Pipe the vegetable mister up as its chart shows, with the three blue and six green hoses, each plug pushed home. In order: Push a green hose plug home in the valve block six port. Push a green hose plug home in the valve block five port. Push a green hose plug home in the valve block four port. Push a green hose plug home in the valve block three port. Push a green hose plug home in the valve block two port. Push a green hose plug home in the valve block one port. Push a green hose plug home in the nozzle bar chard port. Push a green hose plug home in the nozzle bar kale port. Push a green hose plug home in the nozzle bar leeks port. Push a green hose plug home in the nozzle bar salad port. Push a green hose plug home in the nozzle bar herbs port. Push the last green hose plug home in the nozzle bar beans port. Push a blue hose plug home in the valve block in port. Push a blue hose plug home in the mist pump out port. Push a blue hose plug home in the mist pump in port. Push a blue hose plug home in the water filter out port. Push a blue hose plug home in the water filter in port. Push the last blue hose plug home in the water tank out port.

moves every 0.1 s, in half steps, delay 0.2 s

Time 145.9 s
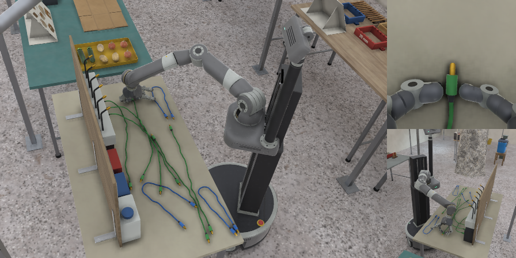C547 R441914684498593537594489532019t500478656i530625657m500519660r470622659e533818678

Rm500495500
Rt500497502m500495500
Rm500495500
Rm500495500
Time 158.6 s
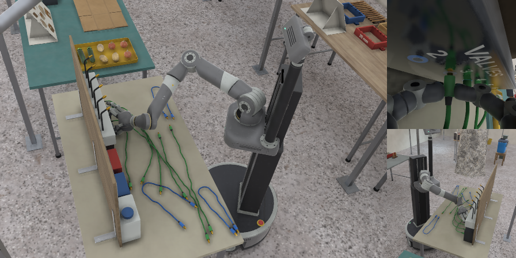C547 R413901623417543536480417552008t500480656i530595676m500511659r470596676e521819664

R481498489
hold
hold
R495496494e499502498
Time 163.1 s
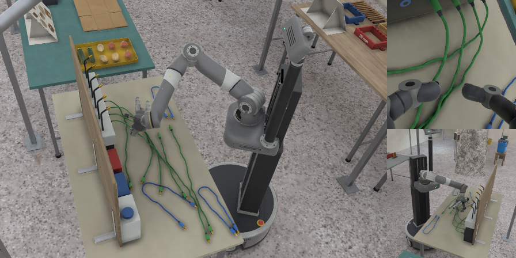C547 R451889613464572559527448581026t500474658i530625657m500524660r470625657e520798651

R536500490486534501500
R537500489486532501500e507482492
R536500490486532501500e509484498
R537500492487532503500e510482500
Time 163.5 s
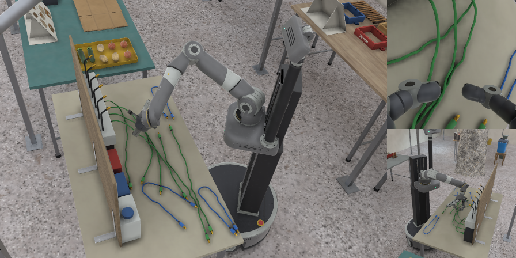C547 R460889611478578558548457576026t500474658i530625657m500524660r470625657e521792647

R536500490486532505500e510484503
R537504489486532505500
R537512492485532504500
R537518492486532505500
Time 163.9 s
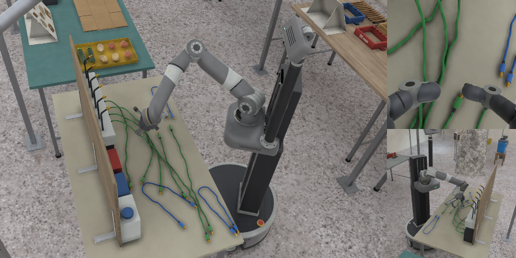C547 R468890609489584553567467567026t500474658i530625657m500524660r470625657e523789647

R538522491488532507500e509496511
R538524491488532507500e509500516
R537524492486532508500e509498516
R537524492489530509500e510496513
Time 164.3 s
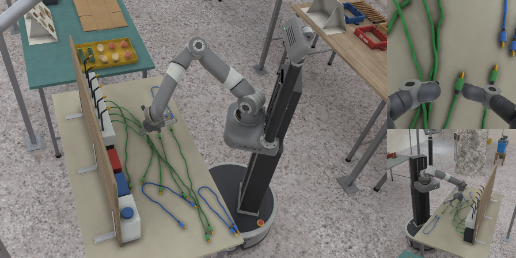C547 R477893606497589546583477551026t500474658i530625657m500524660r470625657e525786649

R531520491490524507500e507498510
R521514494494516505500e506498508
R512508499497510502500e504498505
R504504499498504501500e502500503
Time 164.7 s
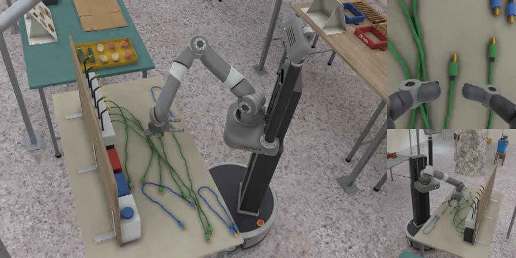C547 R485899604500592539594486533026t500474658i530625657m500524660r470625657e527785651

R500500500
hold
hold
R499510506
R498522514
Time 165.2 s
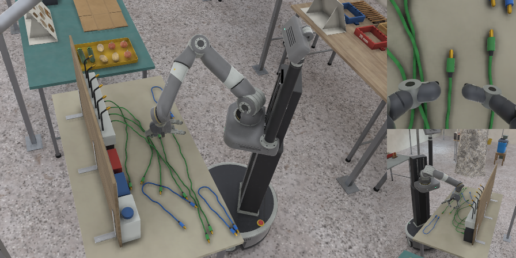C547 R486900604500593538595488529026t500474658i530625657m500524660r470625657e528785652

R500536523
R499544526e493532523
R500542523e491536522
R501536517
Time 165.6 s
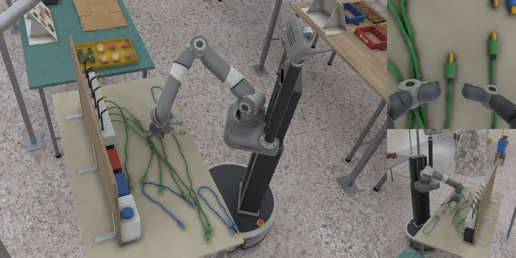C547 R486904607501593538595488529026t500474658i530625657m500524660r470625657e527788653

R502528509
R502522503
R500516500
R500510500
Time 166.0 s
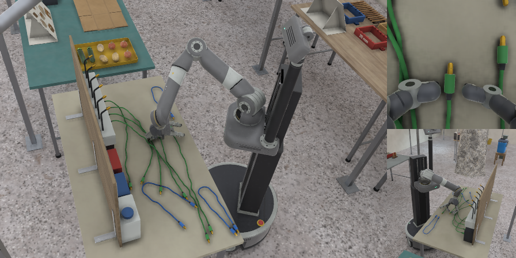C547 R486913611501593538595488529026t500474658i530625657m500524660r470625657e525794657

R501510502t500504501m500495500
hold
Rm500495500
Rt500503501m500495500
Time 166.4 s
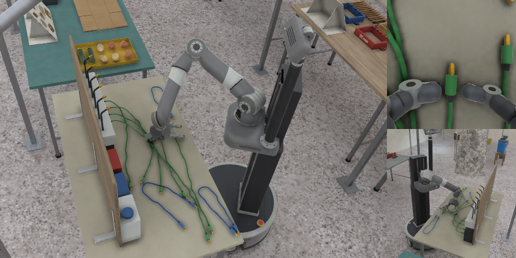C547 R485914611499593537595489529024t500476657i530625657m500523660r470625657e525794657

Rt500503501m500495500
Rt500504501m500495500
Rm500495500
Rt500504501m500495500
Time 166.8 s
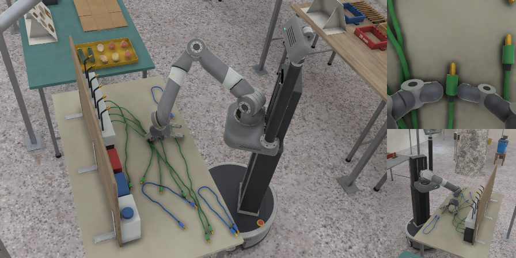C547 R485914610499593537595490529015t500477657i530625657m500516660r470625657e525794657

Rt500500501m500498500
Rt500506497i500497503m500488493r500497503
Rt500513493i500493506m500478485r500493506
Rt500519490i500493506m500470478r500493506
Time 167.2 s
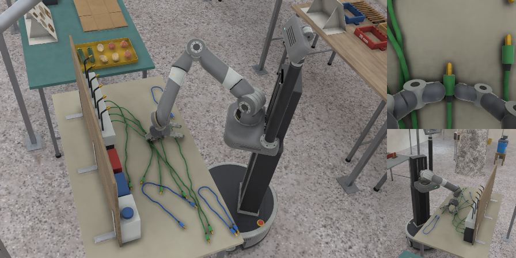C547 R485914610499593537595489529009t500480657i530625657m500513661r470625657e525795657

Ri500492506m500471479r500492506
Ri500492506r500492506
Rt500519489i500492506m500470478r500492506
Ri500492505r500492505
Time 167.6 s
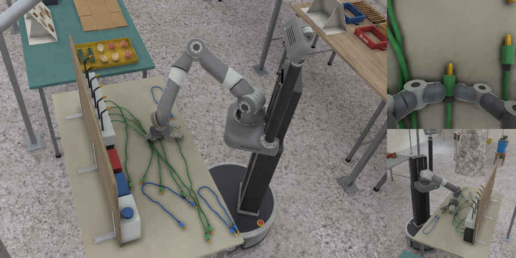C547 R485914611499593537595489529007t500481657i530617663m500511660r470617663e525795657

Ri500492505r500492505
Rt500520489i500492505r500492505
Ri500492505r500492505
R503508500
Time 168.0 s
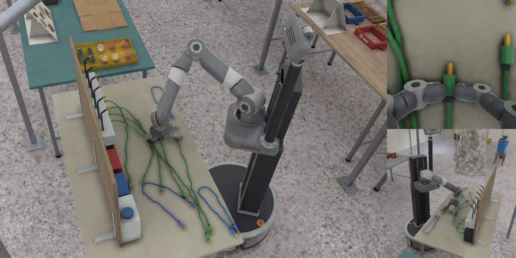C547 R485914611500593537595488529007t500481657i530607670m500511660r470612667e525795657

hold
Rr500492505
R503504500
R503492500
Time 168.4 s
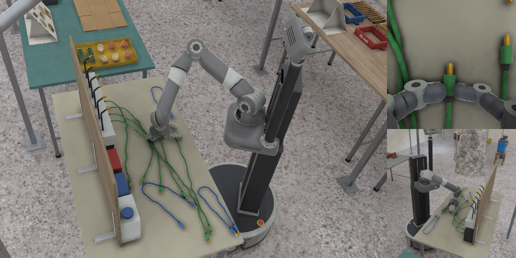C547 R485914611501593537595488529007t500481657i530600675m500511660r470611668e525795656

R500476500504498502500i500499500r500492505e506482495
R498460501508496504500r500492505e509470488
R496454501510492503500t500516491i500498501m500473481r500493504e508468484
R486458501511482501500t500513493i500494502m500477485r500493504
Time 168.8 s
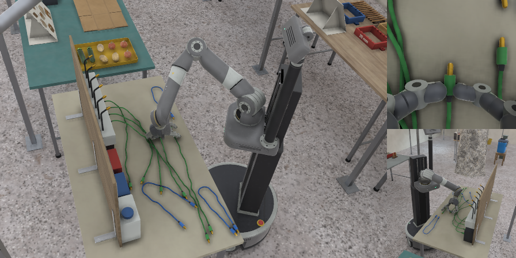C547 R486910611500592539595488530007t500482658i530598675m500512661r470603672e526793656

R486472501507482500500t500509495m500483489
R493488500504492499500t500510495i500496501m500482489r500498501
Rt500512493m500480487r500501499
Rt500509495m500484490
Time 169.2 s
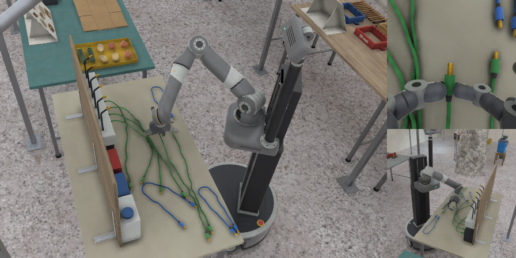C547 R483903611495590544591486539007t500481658i530593677m500511661r470596677e527787653

Rr500501499
R494496502502492499500i500501500r500499500
R482490503503476498500
R474488502505466496500t500510494i500501500m500483489r500498501e503510513
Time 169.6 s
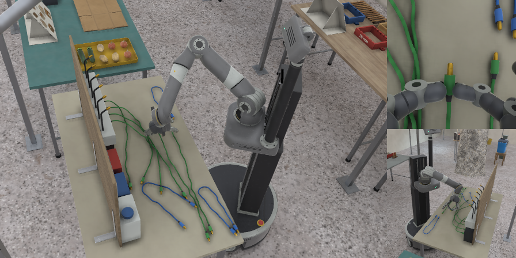C547 R483903611495589545591486539007t500481658i530592677m500511661r470597676e527787653

R472488503505464496500t500512493i500501499m500480487e502514516
R471490505506464498500t500514492m500477485r500499500e502514516
R472492506508464497500t500516490m500475482e501514517
R472496503506464498500t500518489i500501500m500472480e501518517
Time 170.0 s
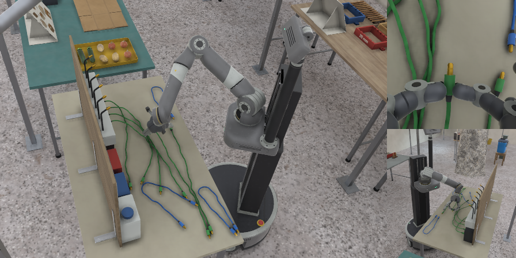C547 R477900612486588546578482560006t500481658i530594677m500511661r470595677e527789655

R471500502507464500500t500519487m500470477e503518520
R472500503507464500500e503520520
R472500503507464500500e505522526
R474500505507464500500
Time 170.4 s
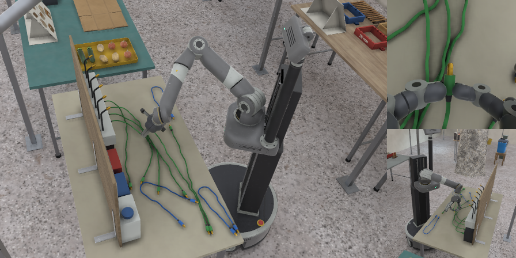C547 R471899613475586545558476578006t500481658i530595676m500511661r470594676e528792659

R474500505506464501500
R471498505507464502500e512524531
R472500503507464502500e512532536
R472500503507462502500
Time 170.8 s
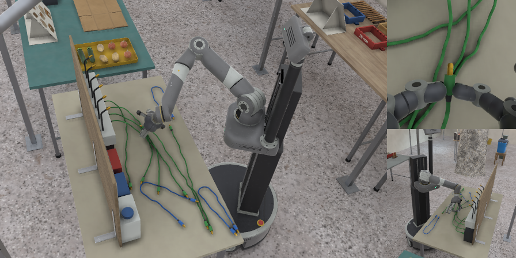C547 R464899613463584541534472590006t500481658i530595676m500511661r470595676e529797664

R474500505507464502500
R472498503505464504500e521530537
R472498503505464504500e524534542
R474498505505464504500e526534541
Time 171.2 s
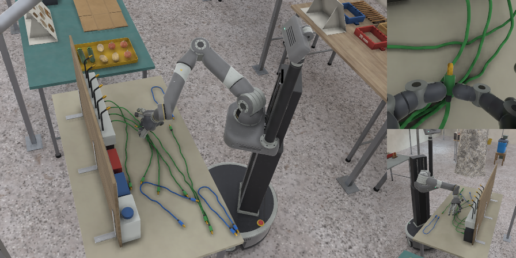C547 R458899614452581534509466594006t500481658i530595676m500511661r470595676e532803671

R472496503505464504500e528528537
R472496503505464504500e528528534
R472496503506466505500e527526532
R471498502509472506500e511518514
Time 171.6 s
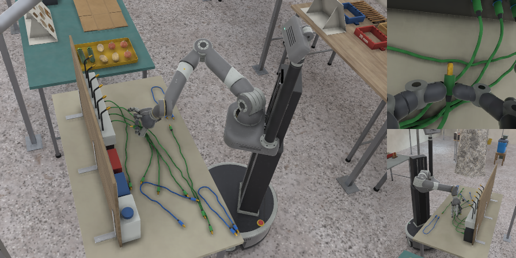C547 R451898615443579523483462591006t500481658i530595676m500511661r470595676e537810679

R468500497519482505500e483506488
R464504495526492505500
R460508493532500506500
R461508492535506506500t500518488i500499500m500472480r500499500
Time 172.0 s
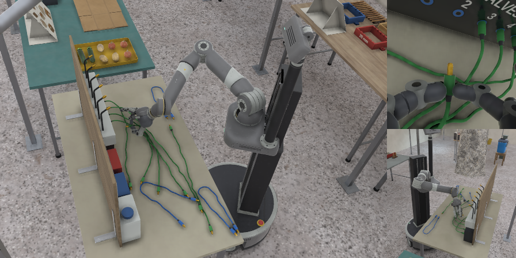C547 R444898615436574521469451581007t500481658i530595676m500511661r470595676e538813681

R461506492536506508500t500520487m500470478e435500421
R461506492536506508500e440510422
R462508494533508507500r500501500e445514421
R470506493528506507500m500470477e455514428
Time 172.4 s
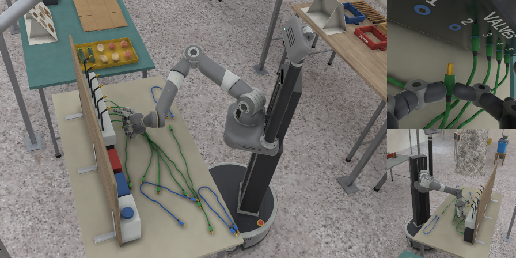C547 R435899614434563541474430566006t500481658i530594676m500511661r470593676e524812666

R478504494521504504500e471514452
R489500499512502503500t500518488m500471479r500499500e484510472
Rt500515491i500497501m500476484r500496502e494502489
R500500500t500512493i500494503m500481488r500494503
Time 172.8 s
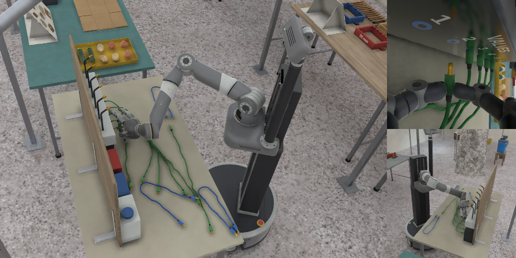C547 R429900613434552554479418553006t500482658i530594676m500511661r470595676e515815652

Rt500509494i500496502m500485491r500496502
Ri500501500r500500499
Rr500503499
hold
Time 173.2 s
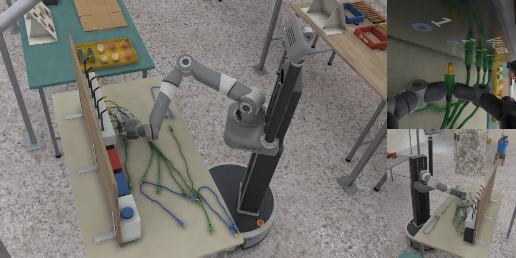C547 R429900613434551555480417552007t500481658i530589678m500511661r470590679e514815650

Ri500503499r500503499
hold
hold
hold
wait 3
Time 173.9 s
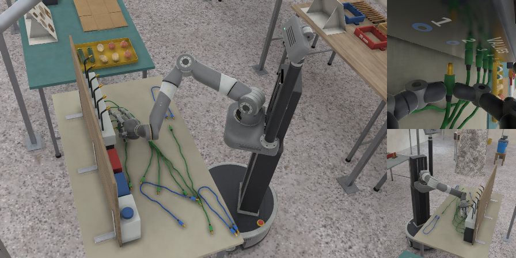C547 R429900613433551555480417552007t500481658i530594677m500511661r470594677e514815650

hold
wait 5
R489500499502502499500
R480500497502504499500
R478500494500504497500
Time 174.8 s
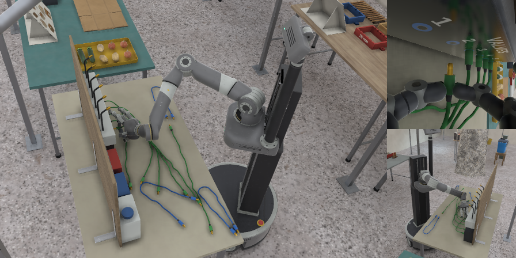C547 R429900613434551555480417552007t500481658i530594677m500511661r470594677e514815650

R479500496500504497500
R482498496
R486500495
R491500494
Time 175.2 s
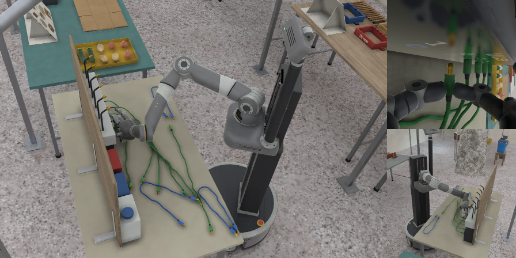C547 R424900612436552557480417552007t500481658i530594677m500511661r470594677e512816647

R493498498
R493498498
R493498498
R495500496
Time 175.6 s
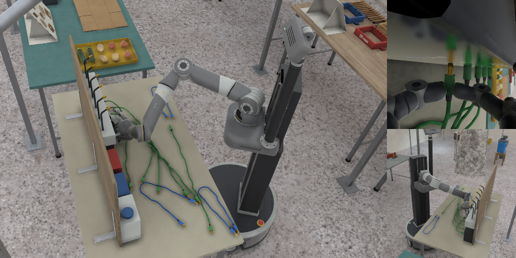C547 R422900611436552557480417552007t500481658i530594677m500511661r470594677e512817645

R496498495
R498496494r500501500
R498496494t500512493m500482488e499504498
R495496494t500514492i500501499m500479486e500508503
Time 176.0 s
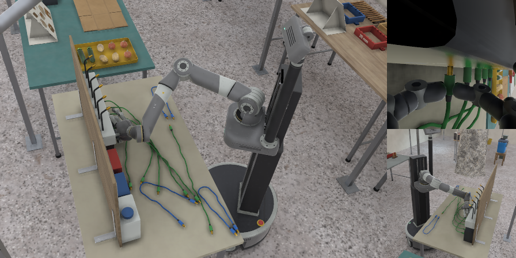C547 R421900610437552557480417552007t500481658i530594677m500511661r470594677e511817644

R492498496t500515491m500476484e498506497
R489498496t500517489m500473481
R488498494t500519488m500471479
Rt500520487m500470477
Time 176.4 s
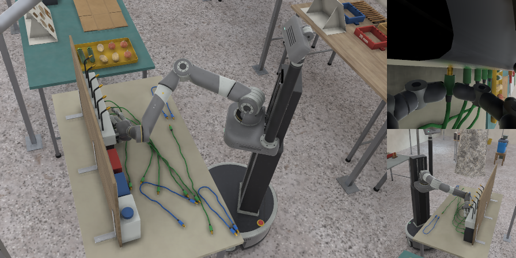C547 R420900610437552557480417552007t500481658i530595676m500511661r470595677e511818644

R495498496
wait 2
R498498497t500510494m500483490
R499498498t500500499m500499500
Rt500498500m500501500
